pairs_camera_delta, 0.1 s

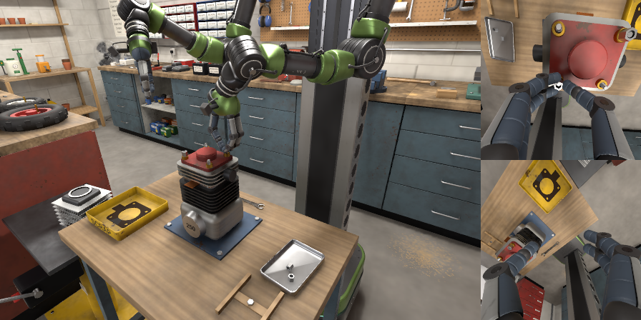R -276 -208 826, 4 90 44, -28 -41 87, 70, tips 0 -45 145, 12 43 147, -12 43 146. L -41 -38 747, 0 92 38, -79 -23 56, 2, tips 0 10 144, 12 -8 146, -12 -10 146. Base. Camera 549, -4 -90 -44

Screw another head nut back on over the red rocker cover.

R: position x=+0 y=+0 z=+0 grip=+1 thumb thumb_x=+0 thumb_y=+0 thumb_z=+0 index index_x=+0 index_y=+0 index_z=+0 middle middle_x=+0 middle_y=+0 middle_z=+0 | L: position x=+2 y=-1 z=+0 rotation rx=-0.1 ry=+30.0 rz=+17.3 grip=-2 thumb thumb_x=+0 thumb_y=-10 thumb_z=-4 index index_x=+0 index_y=+8 index_z=-2 middle middle_x=+0 middle_y=+6 middle_z=-2 | base forward=+0 left=+0 turn_left=+0.0
